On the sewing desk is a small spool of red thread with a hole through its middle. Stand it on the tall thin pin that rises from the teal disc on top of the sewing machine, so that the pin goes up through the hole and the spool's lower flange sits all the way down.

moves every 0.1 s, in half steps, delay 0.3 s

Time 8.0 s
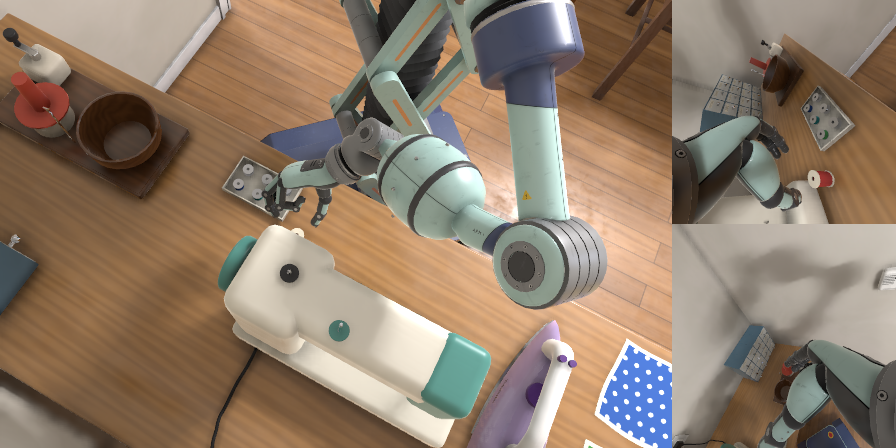C570 R458565420503566425413538530096t515488623i521606624m504606625r487607622e461566516 L493725335484586452595500469054t515488624i524419625m506419625r490460567e567642291

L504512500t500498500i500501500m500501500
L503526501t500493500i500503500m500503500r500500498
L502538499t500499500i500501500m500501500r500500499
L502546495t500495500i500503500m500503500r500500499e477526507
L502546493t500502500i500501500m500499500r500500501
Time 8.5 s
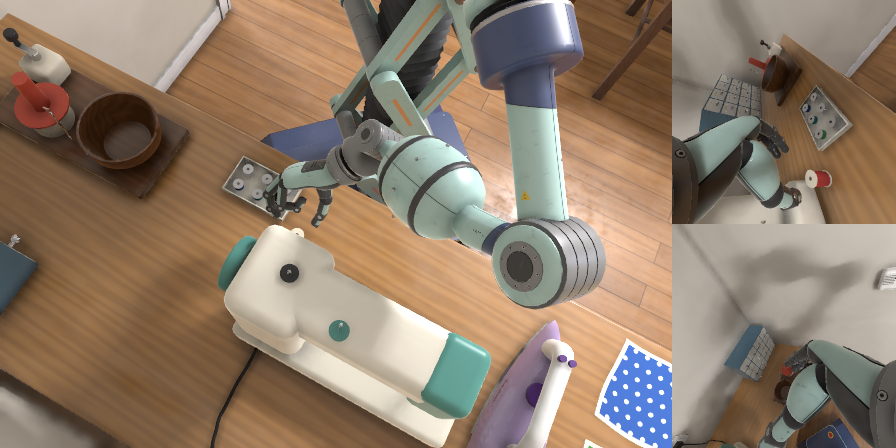C570 R458565420503566425413538530096t515488623i521606624m504606625r487607622e461566516 L493728335484586452595500469051t515486624i524419625m506420625r490460566e567644292

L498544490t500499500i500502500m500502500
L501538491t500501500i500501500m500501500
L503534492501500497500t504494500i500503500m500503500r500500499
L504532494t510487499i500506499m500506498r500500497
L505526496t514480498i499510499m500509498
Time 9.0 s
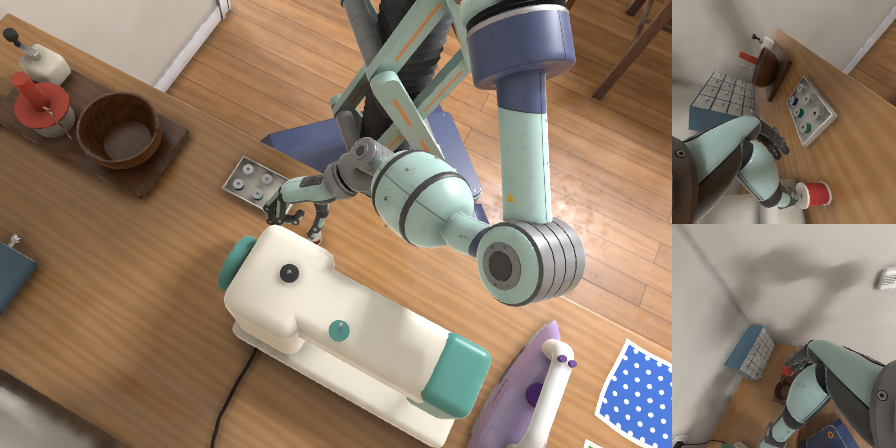C570 R458565420503566425413538530096t515488623i521606624m504606625r487607622e461566516 L492739333484586451595500469046t506483623i524422625m506422625r490460566e564649294

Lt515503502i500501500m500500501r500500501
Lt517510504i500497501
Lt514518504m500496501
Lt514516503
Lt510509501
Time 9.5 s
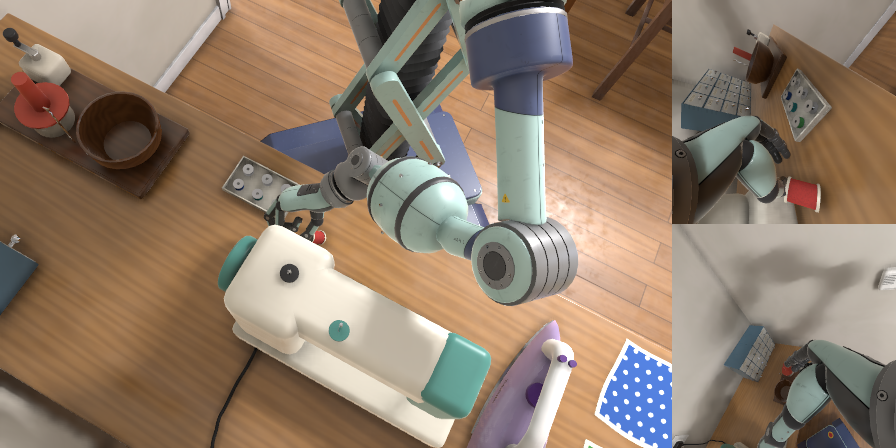C570 R457565420503566425413538530096t515488623i521606624m504606625r487607622e461566516 L491743332485586452595499468030t508472622i523427625m506426625r490460565e563651294

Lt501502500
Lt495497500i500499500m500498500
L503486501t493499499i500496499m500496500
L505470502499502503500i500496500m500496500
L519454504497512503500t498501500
